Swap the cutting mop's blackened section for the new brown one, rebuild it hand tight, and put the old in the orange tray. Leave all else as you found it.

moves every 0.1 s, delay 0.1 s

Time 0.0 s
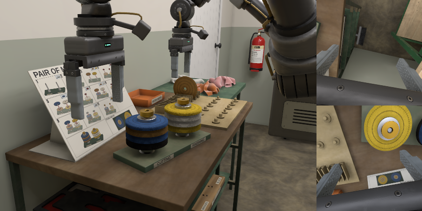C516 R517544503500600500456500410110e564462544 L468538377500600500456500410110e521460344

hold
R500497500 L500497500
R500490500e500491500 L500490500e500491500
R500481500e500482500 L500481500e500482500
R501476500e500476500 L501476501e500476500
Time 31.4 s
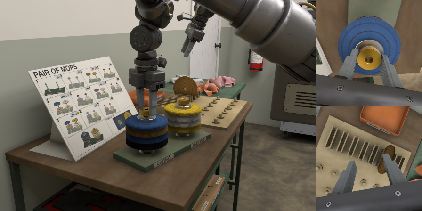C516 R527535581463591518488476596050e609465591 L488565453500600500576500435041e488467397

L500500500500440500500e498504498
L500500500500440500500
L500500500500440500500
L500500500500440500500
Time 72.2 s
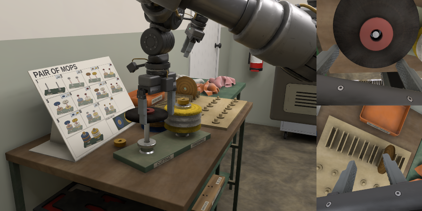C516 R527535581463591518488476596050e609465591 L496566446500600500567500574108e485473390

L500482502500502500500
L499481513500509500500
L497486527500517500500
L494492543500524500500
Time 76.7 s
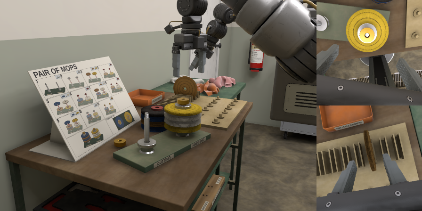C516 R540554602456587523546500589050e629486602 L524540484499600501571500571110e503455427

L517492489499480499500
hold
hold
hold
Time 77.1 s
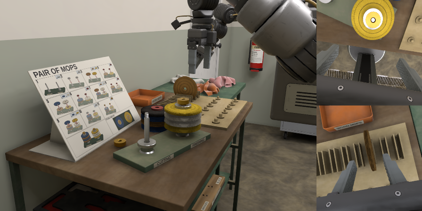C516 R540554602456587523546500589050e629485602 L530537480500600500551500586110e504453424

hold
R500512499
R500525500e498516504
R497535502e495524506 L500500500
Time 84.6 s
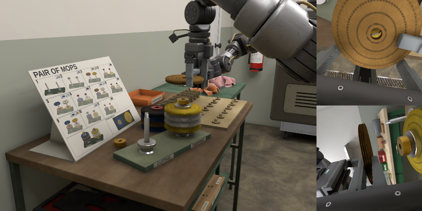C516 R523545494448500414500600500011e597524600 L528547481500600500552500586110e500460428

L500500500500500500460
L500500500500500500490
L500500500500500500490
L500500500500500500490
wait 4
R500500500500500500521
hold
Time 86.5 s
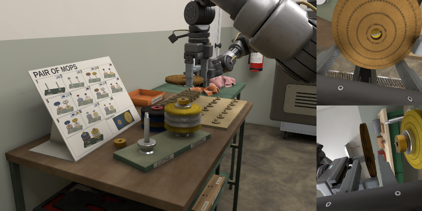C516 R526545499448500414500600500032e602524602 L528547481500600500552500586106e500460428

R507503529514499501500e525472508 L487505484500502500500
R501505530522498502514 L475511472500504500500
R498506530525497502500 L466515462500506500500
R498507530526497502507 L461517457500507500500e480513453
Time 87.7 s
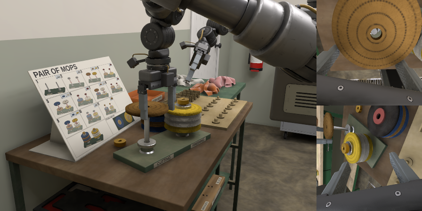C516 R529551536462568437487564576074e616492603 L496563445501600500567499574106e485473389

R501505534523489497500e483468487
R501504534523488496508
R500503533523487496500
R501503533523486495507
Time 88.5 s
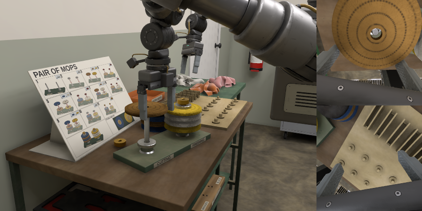C516 R531553562485596475463518591103e602473593 L496563446500600500567500574106e485473389

R501503533519485491500
R500501525515488492500
R500501514
L501499500
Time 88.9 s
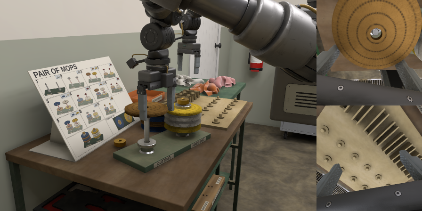C516 R531554575500600499447501585110e592468586 L496563445500600500567500574106e485473389

hold
hold
hold
hold
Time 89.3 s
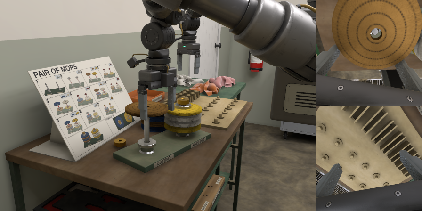C516 R531554576500600500447500585110e590467585 L496563446500600500567500574106e485473389

R500500499
R500500499
hold
hold
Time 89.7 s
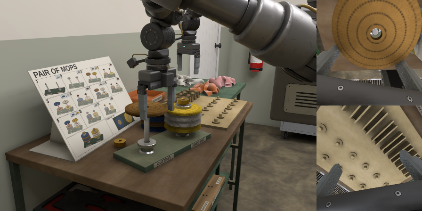C516 R531554575500600500447500585110e590467585 L496563446500600500567500574106e485473389

hold
L500502499
L500504499
L500508499
L500512500
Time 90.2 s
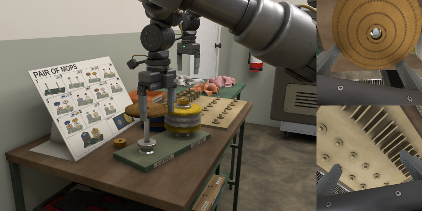C516 R531554575500600500447500585110e590467585 L496564445500600500567500574106e485474389

L501512500
L500509500
L500506500
L500505500
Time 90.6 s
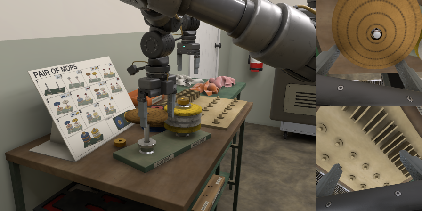C516 R531554575500600500447500585110e590467585 L496568445500600500567500574106e483477390

hold
hold
hold
L500509500
L501519500
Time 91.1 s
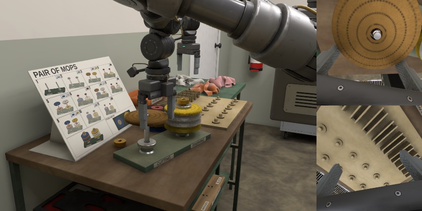C516 R531554575500600500447500585110e590467585 L496569445500600500567500574106e483478390

L501528500
L500529500
L499529500
L500526500
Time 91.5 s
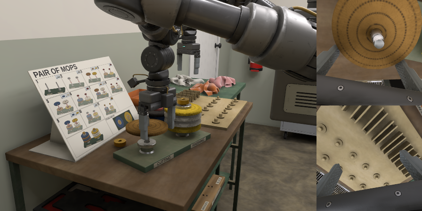C516 R531554575500600500447500585110e590467585 L496579445500600500567500574106e480485392

L500519500
L500512500e498507502
L500505500e500500502
hold
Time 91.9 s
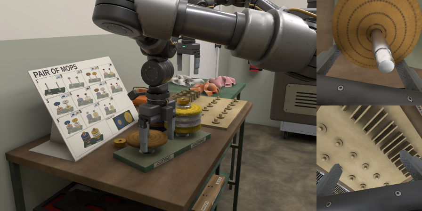C516 R531554575500600500447500585110e590467585 L496587445500600500567500574106e479491394

hold
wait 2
L500500499500500500514
hold
L502500498
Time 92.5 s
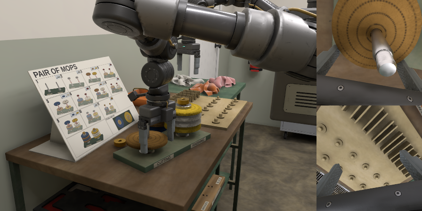C516 R531554575500600500447500585110e590467585 L496588445500600500567500574106e479491394

L505500496
L506494495500503500500
L504483497500508500500
L497476507500515500491
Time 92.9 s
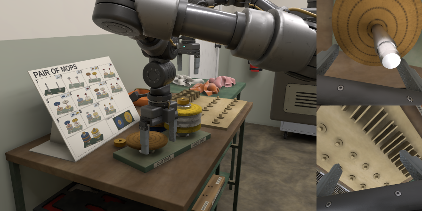C516 R531554575500600500447500585110e590467585 L497587444500600500568500573110e479490393

L488475521500522500500
L481481535500526500479
L476488544500528500500
L475493549500528500484
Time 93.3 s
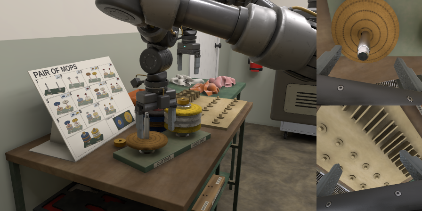C516 R531554575500600500447500585110e590467585 L494578451500600500585500552093e481484397

L477494550500527500500e508494546
L483494552500526501489
L490493554501525501500
L497493555501526501500
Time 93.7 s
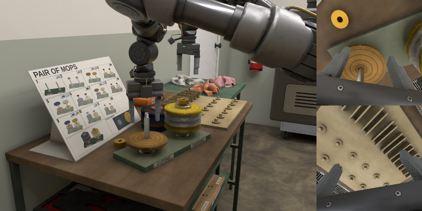C516 R531554575500600500447500585110e590467585 L485575471501600500598500518066e484482414

L503493555500529500500
L508494555500531500500
L513494554501532500500
L516494552501531501497
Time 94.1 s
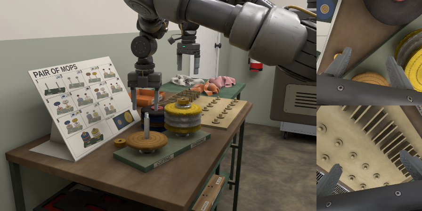C516 R531554575500600500447500585110e590467585 L486573493501600499598499479066e492481435

L518493550501530501500
L518494545500526500500
L516495537500521500500
L511497525500513500500
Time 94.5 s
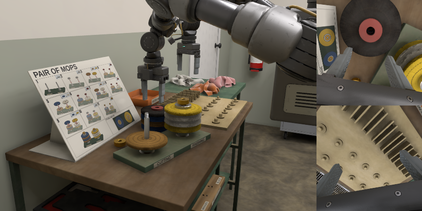C516 R531554575500600500447500585110e590467585 L493570512500600500581500442063e504480453

L505499511501506501500
L501500502
hold
hold
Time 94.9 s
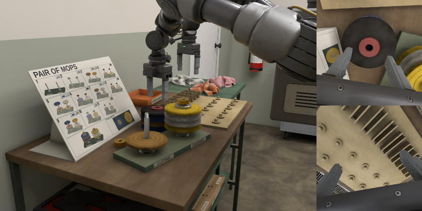C516 R531554575500600500447500585110e590467585 L496570519500600500574500432063e510481459

L500511500
L500523500
L499529499
L499524499
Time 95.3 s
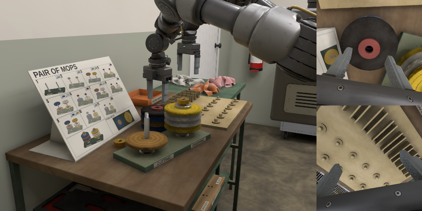C516 R531554575500600500447500585110e590467585 L496574519499600500574501433063e509483459

L499514499
hold
L500500500500500500500
L500500500500500500460
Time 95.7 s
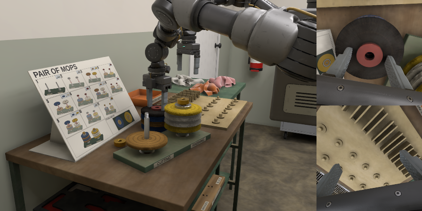C516 R531554575500600500447500585110e590467585 L495580519500600500574500433063e508488460

L500500500500500500460
L500500500500500500460
L500500500500500500460
L500500500500500500460
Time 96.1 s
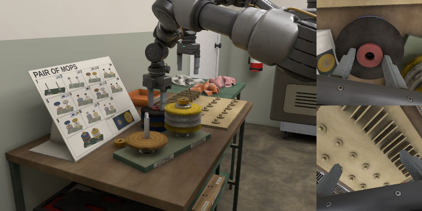C516 R531554575500600500447500585110e590467585 L495580519500600500574500433047e508488460

L500500500500500500490
L500498500500500500490
L500490500500500500490
L501482500
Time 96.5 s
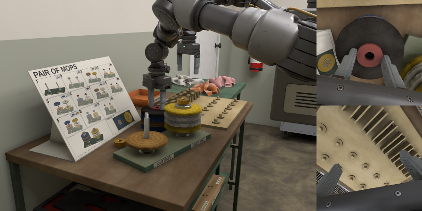C516 R531554575500600500447500585110e590467585 L495580519500600500574500433047e508488460

L501484499
hold
hold
hold
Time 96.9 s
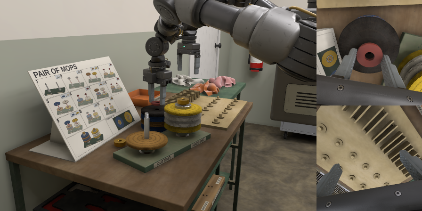C516 R531554575500600500447500585110e590467585 L496575519500600500574500433047e509484460

hold
L500500500
hold
hold
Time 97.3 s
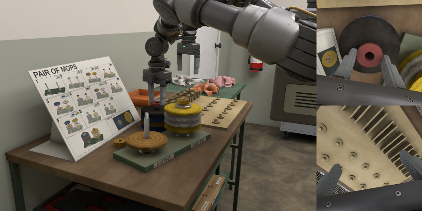C516 R531554575500600500447500585110e590467585 L496575519500600500574500433047e509485460

hold
R495504489 L499489494500494500500
R489508476 L498479485500486500500
R483513463 L496474470500475500500
R479515455 L495478455500467499500
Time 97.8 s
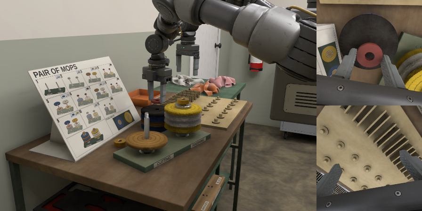C516 R529556572500600499447501585110e587468584 L495571517499600500579501439047e507482457

R476516451 L494481445500461499500e469484447
R476517450 L494485441500459499500
R477517450e463507472 L494488439499460500500
R478517451 L494490439499462500500e481487443
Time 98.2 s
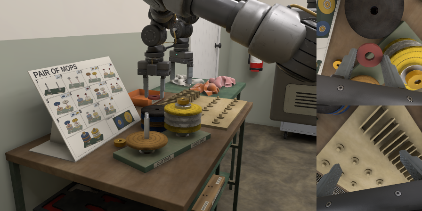C516 R520562553500600500447500585110e574471576 L493564497500600501599500484047e495476437

R477516452 L494492439499462499500e486486443
R478516453 L495493439500461499500
R481514460 L494495441500459499500e490496443
R485511468 L494498443499458500500e496493447
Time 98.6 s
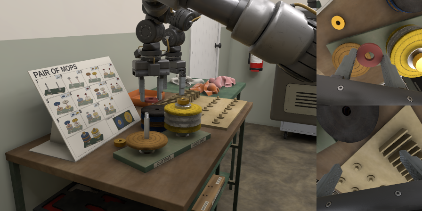C516 R511569534500600500447500585110e560475564 L490560473500600501593500536047e488471414

R492506482 L496503454499469500500e498496459
L498506467499482500500e498501470
L500505483499492500500
L500502494
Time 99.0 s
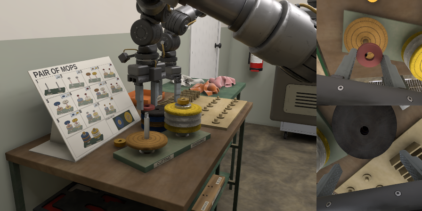C516 R507572525500600500447500585110e554477558 L488561454500600500569500572047e486470396

R500500500
hold
R500500499
L501501500
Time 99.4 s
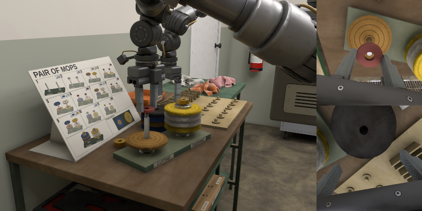C516 R507572526500600500447500585110e554477558 L488561453500600500567501574047e486471395

L501502500
L500506500
L500511500
L500513500
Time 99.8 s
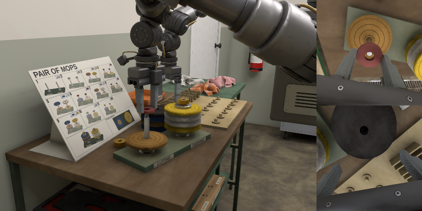C516 R507572526500600500447500585110e554477558 L488562453500600499567501574047e486471395

L500510500
L500507500
L500506500501500500500
L500509500
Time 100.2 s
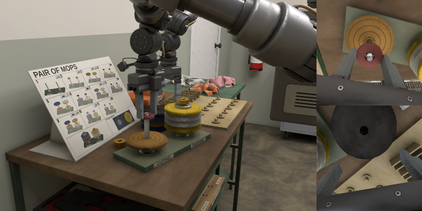C516 R507572526500600500447500585110e554477558 L488567453500600499567501574047e484474396

L500514500
L500519500
L500522500
L501524500
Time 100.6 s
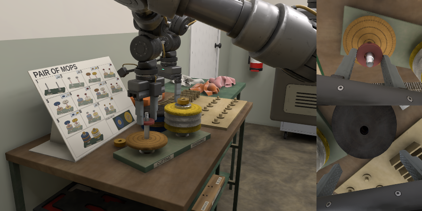C516 R507572526500600500447500585110e554477558 L488571453500600500567500574047e483478397

L501523500
L500520500
L500514500e498507504
L500508500
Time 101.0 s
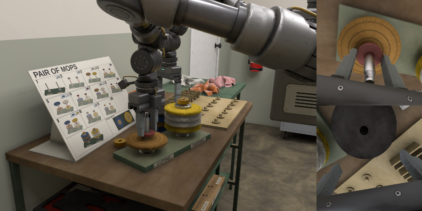C516 R507572526500600500447500585110e554477558 L488581453500600500567500574047e481485398

hold
hold
hold
R500509501 L500500500
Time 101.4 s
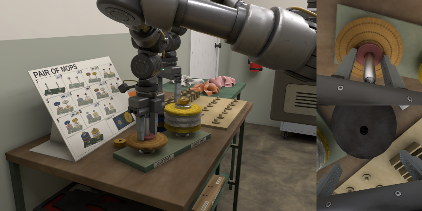C516 R507572526500600500447500585110e554477558 L488583453500600500567500574047e480485399

R501519501
R502527502
R501527501
R497520499
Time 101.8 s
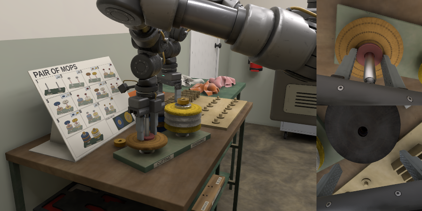C516 R507579526500600500447500585110e552481559 L488583453500600500567500574047e480485399

R494510495
R494503496
hold
R500500500
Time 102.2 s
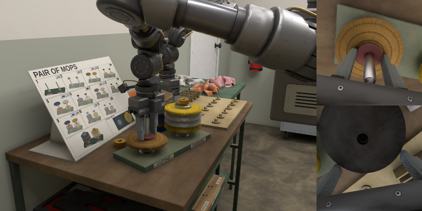C516 R505584525500600500447500585110e550486558 L488583453500600500567500574047e480485399

hold
R501500500500500500460
R500500500501500500460
R500500500501500500460
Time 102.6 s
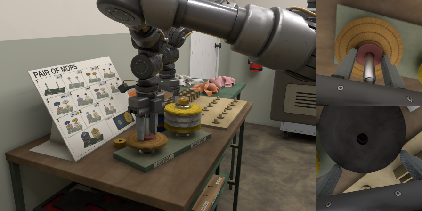C516 R506584525500600500447500585107e550486558 L488583453500600500567500574047e480485399

R500500500500500500490
R500495500500500500490
R500485500500500500490
R500482500
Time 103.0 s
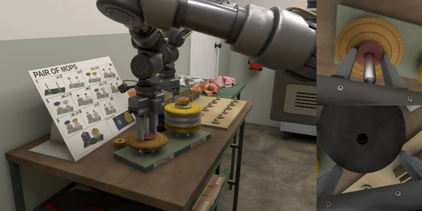C516 R505583525500600500447500585107e550485557 L488583453500600500567500574047e480485399

R501488500
hold
hold
hold
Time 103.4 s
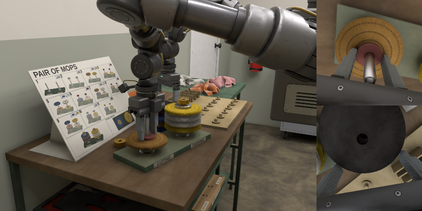C516 R506579525500600500447500585107e551482557 L488583453500600500567500574047e480485399

hold
R500500499
hold
hold
hold
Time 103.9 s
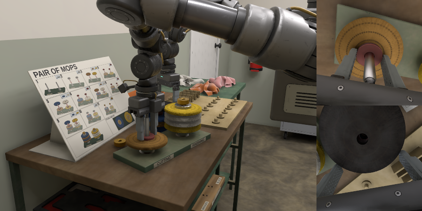C516 R505579525500600500447500585107e551482557 L488583453500600500567500574047e480485399

hold
hold
R501499501
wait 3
R504496516500505501500 L500500500500500500517
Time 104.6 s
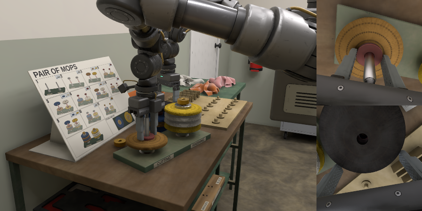C516 R506579525500600500447500585107e551482557 L488583453500600500567500574047e480485399

R509493532500510501500 L500499501500502500540
R513491548500515501500 L498492506500508500540
R515491554501518501500e527493532 L494485513499517500540
R515490558501519501500e530493532 L486485525500526500533
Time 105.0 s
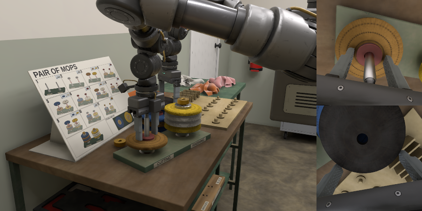C516 R509577536499600500457499590107e557481565 L488582453500600500570500571063e481485399

R515489557501519501500e531494530 L480490537500532500527
R515490557501519501500e531497529 L478495545500535500500
R515490558501519501500e531498527 L479495550500537500505
R515490558501519502500e530498524 L486496552500538500500
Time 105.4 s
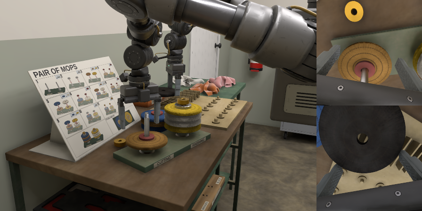C516 R515573558498600502482498598107e569479577 L481578466500600500593500537105e483481411

R516489557501519502500e530498521 L494496554500539501500
R516488557501519502500 L504496553501539501500
R516489557501519502500 L512495552501538501500
R515490557501519501500 L518496550501536500500
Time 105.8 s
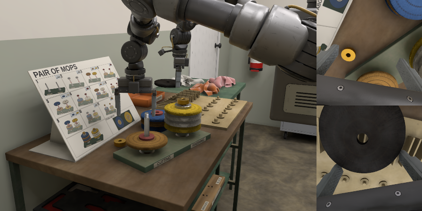C516 R521568581496600503508497600107e581479586 L478576488500600500599500485110e490481432

R514489556500519502500 L520497547500534500500
R515489557500519502500 L516502537500530500500
R515489556501519502500 L512506526500524501500e514508523
R513491549501516501500 L506506512501514500500
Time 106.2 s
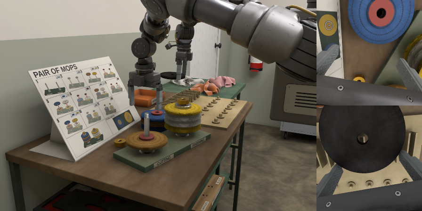C516 R527564604495600504534498594107e590480591 L485575506500600499581499442110e501481449

R510492538501513501500 L502503504
R505495521501508501500
R502497508
hold
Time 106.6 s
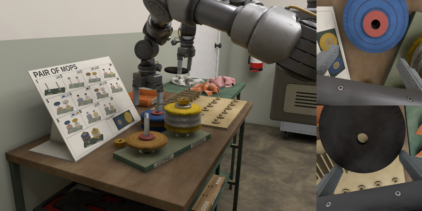C516 R532562620495600506551498586107e592481593 L487577509500600500574500432110e502483452

hold
hold
hold
hold
R499500499
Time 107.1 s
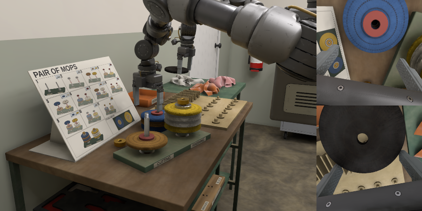C516 R532561620494600506551497586107e592481593 L487577509500600500574500432110e502483452

hold
hold
hold
L500509499
L500519499
